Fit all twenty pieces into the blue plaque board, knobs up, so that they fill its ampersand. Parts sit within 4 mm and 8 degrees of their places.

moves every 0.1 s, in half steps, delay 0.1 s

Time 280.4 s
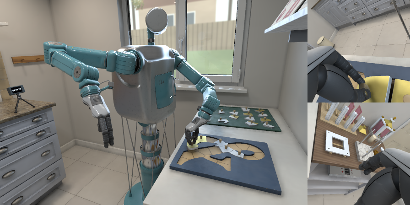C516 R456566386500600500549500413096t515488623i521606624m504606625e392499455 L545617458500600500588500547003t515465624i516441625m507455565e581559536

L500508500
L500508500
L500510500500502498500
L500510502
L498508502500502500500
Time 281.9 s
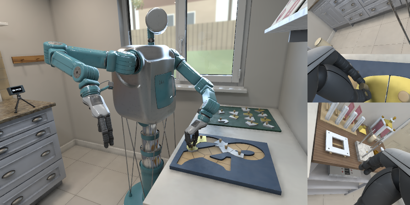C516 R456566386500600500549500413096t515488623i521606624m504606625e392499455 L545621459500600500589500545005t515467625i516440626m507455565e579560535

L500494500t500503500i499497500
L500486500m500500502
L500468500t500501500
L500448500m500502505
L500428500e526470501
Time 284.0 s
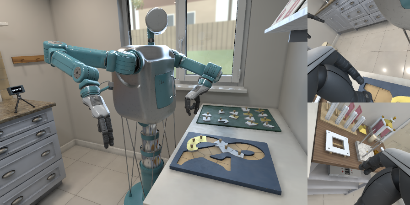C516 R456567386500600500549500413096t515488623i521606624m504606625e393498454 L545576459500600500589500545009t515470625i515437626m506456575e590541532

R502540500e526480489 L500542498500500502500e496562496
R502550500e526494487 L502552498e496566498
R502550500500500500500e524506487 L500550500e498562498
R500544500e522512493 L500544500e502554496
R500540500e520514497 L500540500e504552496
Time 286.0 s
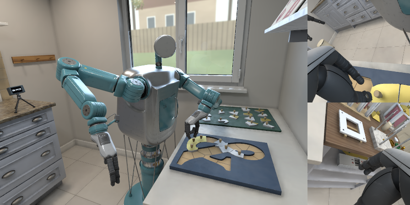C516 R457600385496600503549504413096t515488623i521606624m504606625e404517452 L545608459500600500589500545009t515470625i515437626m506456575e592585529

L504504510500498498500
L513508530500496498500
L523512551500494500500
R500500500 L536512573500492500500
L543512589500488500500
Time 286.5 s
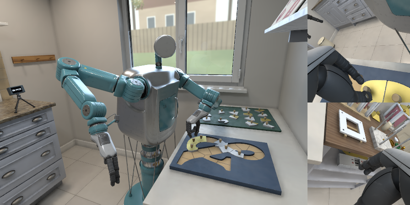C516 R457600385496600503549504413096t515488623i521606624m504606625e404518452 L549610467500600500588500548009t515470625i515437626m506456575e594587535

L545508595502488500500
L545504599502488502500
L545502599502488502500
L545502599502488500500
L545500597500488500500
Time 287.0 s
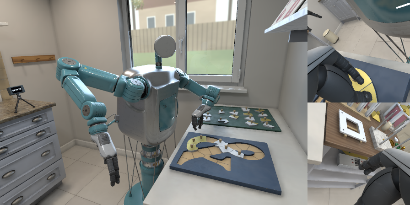C516 R457600385496600503549504413096t515488623i521606624m504606625e404518452 L561611493500600500582500558009t515470625i515437626m506456575e600589565

L547500597500488500500
L547502597502488500500
L545502599502488500500
L545500599502488500500
L547500599502488500500
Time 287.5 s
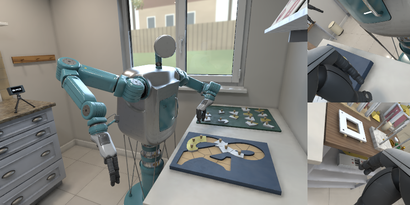C516 R457600385496600503549504413096t515488623i521606624m504606625e404518452 L573611520500600499574500567009t515470625i515437626m506456575e597579600

L547500597502488500500
L547502597500488500500
L547502599500488500500
L547500601502488500500
L547500599502488500500e449384525
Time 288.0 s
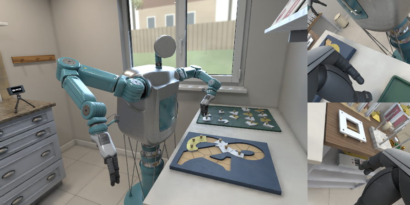C516 R457600385496600503549504413096t515488623i521606624m504606625e404518452 L585611546500600500566500575009t515470625i515437626m506456575e584547625

L547500599500488500500
L547502599500488500500
L545504597502488500500
L538508585502490500500
L532510569500492500500
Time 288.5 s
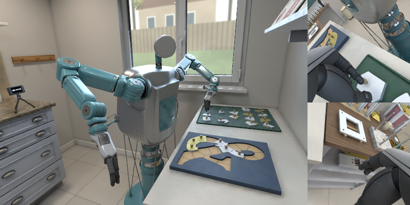C516 R457600385496600503549504413096t515488623i521606624m504606625e404518452 L598612572500600500557500582009t515470625i515437626m506456575e572526629

L521508547
L511506526502498498500
L504504510
hold
hold
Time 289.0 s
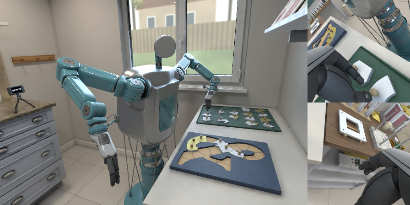C516 R457600385496600503549504413096t515488623i521606624m504606625e404517452 L602613581501600500554500584009t515470625i515437626m506456575e570524630

L500514500
L498528500500500502500
L498532500
L500530500
L500526500
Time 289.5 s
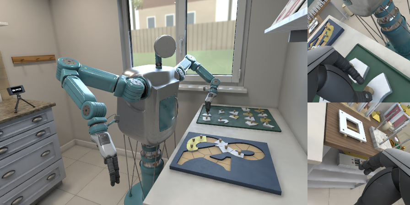C516 R457600385496600503549504413096t515488623i521606624m504606625e404518452 L602619581500600500554500584009t515470625i515437626m506456575e571527630

L500520500t500496500i500504500
L500512500t500494500i501507500
Lt500494500i501507500
L500502500i501505500
Lt501495498i501505498m500500499
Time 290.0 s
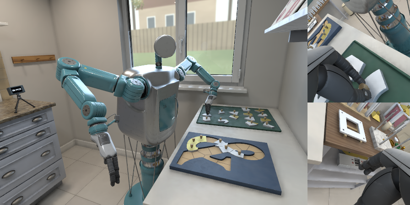C516 R457600385496600503549504413096t515488623i521606624m504606625e404517452 L602622581500600500554500584003t515466625i516441627m506456575e573530630

Lt501492497i501508497m500500497
hold
Lm500500497
L500498500m500500497
L500490500m500500497
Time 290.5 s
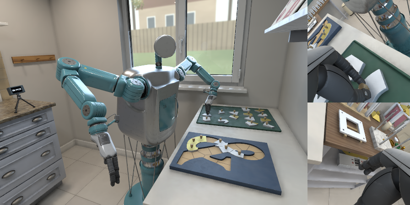C516 R457600385496600503549504413096t515488623i521606624m504606625e404518452 L602623581500600500554500584002t515466624i516442626m506456571e573530630

L500480500
L500466498m500500497
L500458492
L503456474500498500500m500500497
L503462452500496500500
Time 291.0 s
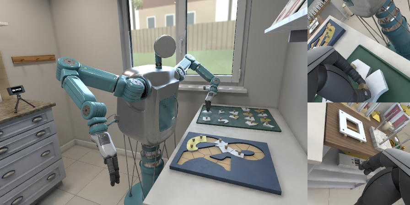C516 R457600385496600503549504413096t515488623i521606624m504606625e404518452 L602615580500600500554500584002t515466624i516442626m506456567e571526630

L504474428500494500500m500500498
L505488408500494500500
L507496398500494500500
L507500394498492500500
L507500392498492500500
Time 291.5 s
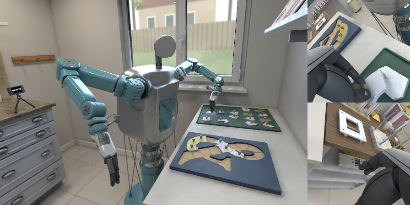C516 R457600385496600503549504413096t515488623i521606624m504606625e404518452 L603610557500600501550499587003t515466624i516442626m506456565e577533628

L507500392500492500500
L509500392500492500500
L509500392498492500500
L507498392498492500500
L505500394500492500500
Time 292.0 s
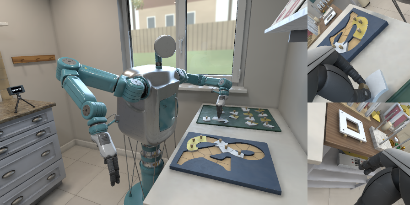C516 R457600385496600503549504413096t515488623i521606624m504606625e404517452 L605610528500600500544500590002t515466624i516442626m506456565e591564616

L505500392500492500500
L507500392500492500500
L507500394500492498500
L507500394498492498500
L507500394498492500500
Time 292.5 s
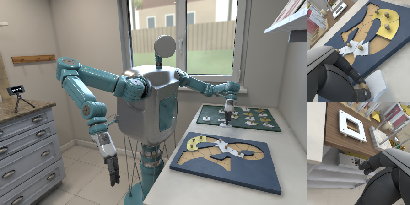C516 R457600385496600503549504413096t515488623i521606624m504606625e404517452 L607610499500600501537499593002t515466624i516442626m506456565e601579589

L507500394498492500500
L505500394498492498500
L505500394500494498500
L507500394500494500500
L509500392498492500500
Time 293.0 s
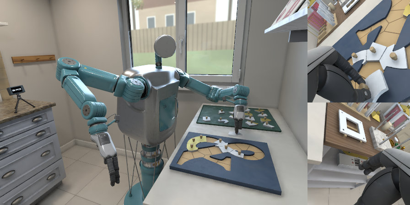C516 R457600385496600503549504413096t515488623i521606624m504606625e404518452 L609610470500600501531499595002t515466624i516442626m506456565e604582561

L509500394498492498500
L507502396498492498500
L507508400498492498500
L507514408498494498500
L506520430498496500500
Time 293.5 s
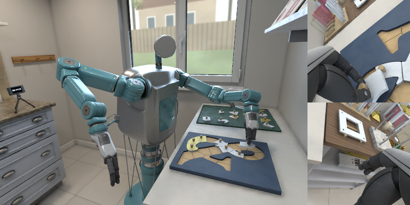C516 R457600385496600503549504413096t515488623i521606624m504606625e404518452 L611611442500600501524499597002t515466624i516442626m506456565e600576534

L505526454498496500500
L505524478
L504518492
hold
hold
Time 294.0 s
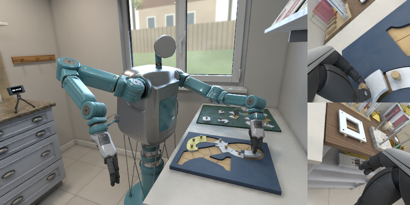C516 R457600385496600503549504413096t515488623i521606624m504606625e404518452 L612616433500600500522500598002t515466624i516442626m506456565e594573522

hold
L500506500
L500510498
L500510498
L500508500
L500508500
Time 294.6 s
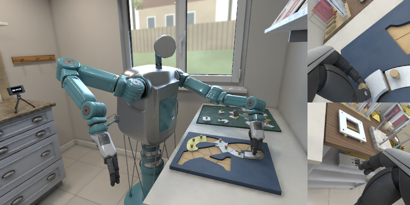C516 R457600385496600503549504413096t515488623i521606624m504606625e404518452 L612618433500600500522500598002t515466624i516442626m506456565e593573522

L500510500
L498510500500502498500
L498510500500504498500
L498508500500506500500
L498508500
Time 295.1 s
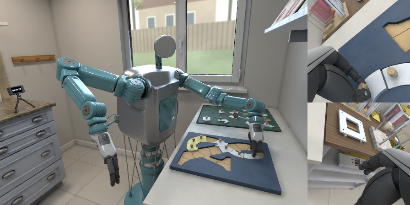C516 R457600385496600503549504413096t515488623i521606624m504606625e404518452 L611620433501600500523500597002t515466624i516442626m506456565e593574522

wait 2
Lt501495499i501506498
Lt500498500i500502500
Lt500501500i500499500
Lt500501500i500499500
Lt500502500i500498500
L500498500t500502500i499498500
L500492500t500504500i499496500
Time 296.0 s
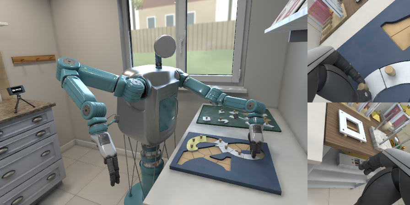C516 R457600385496600503549504413096t515488623i521606624m504606625e404518452 L611621433500600500525500597005t515468625i516440626m506456565e593574521

L500482500t500502500i499496500m500500502
L500472500m500501505
L502466502i500499499m500500504
L506466514500494500500m500499504
L513470530500488500500m500499503
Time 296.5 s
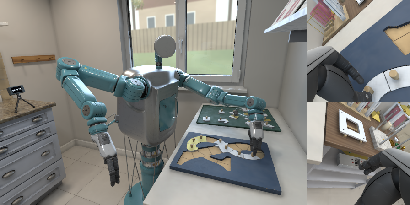C516 R457600385496600503549504413096t515488623i521606624m504606625e404518452 L611616433500600500525500597010t515471625i515436626m506456569e594573522

L521482549500478502500e534512561
L530492567500470502500m500500502
L536498579500466500500
L538500585500464500500m500500502
L539500587500462500500
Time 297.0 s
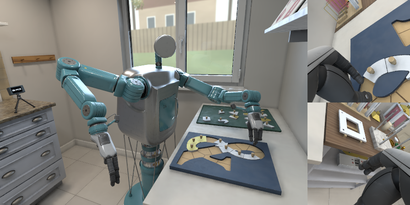C516 R457600385496600503549504413096t515488623i521606624m504606625e404517452 L618611448500600500503500600010t515471625i515436625m506456572e602577539

L539500587500462502500m500501501
L538500585502464502500m500501501
L538500585502464500500
L538500585500462500500
L539500587500462500500
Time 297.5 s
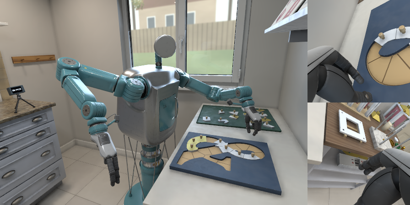C516 R457600385496600503549504413096t515488623i521606624m504606625e404517452 L628611471500600500469500595010t515471625i515436625m506457574e605581562

L539500587500462500500
L538500585502462500500
L538500585502462500500
L538500585500462500500
L539500587500464500500e490484562
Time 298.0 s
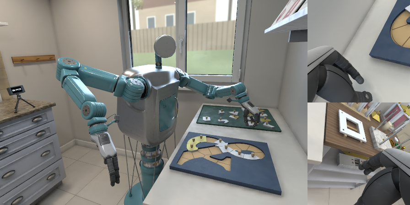C516 R457600385496600503549504413096t515488623i521606624m504606625e404517452 L638611494500600500437500578010t515471625i515436625m506457574e603581581

L539500587500464500500e490480558
L538502585500462500500
L538500585502462500500
L539500587502462502500
L539500587500462500500
